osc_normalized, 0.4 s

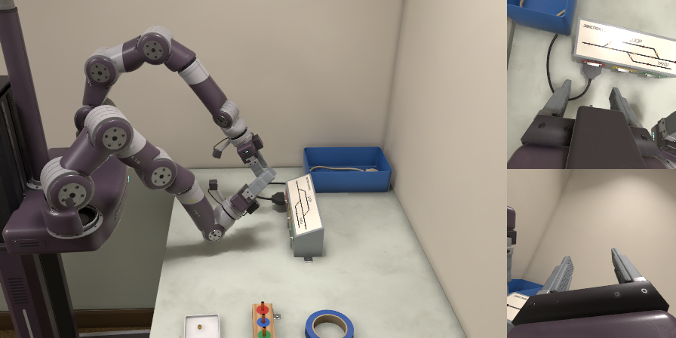R 551 -16 226, 74 13 66, -17 -91 38, 72. L 549 147 145, 49 0 -87, -4 -100 -1, 74. Base. Camera 404 -1249 958, 7 86 -50, 100 -8 0

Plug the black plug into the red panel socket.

[0.000, 0.000, 0.000, 0.000, 0.000, 0.000, -0.52, -0.016, -0.001, 0.048, 0.000, 0.000, 0.000, -0.57, 0.000, 0.000, 0.000]
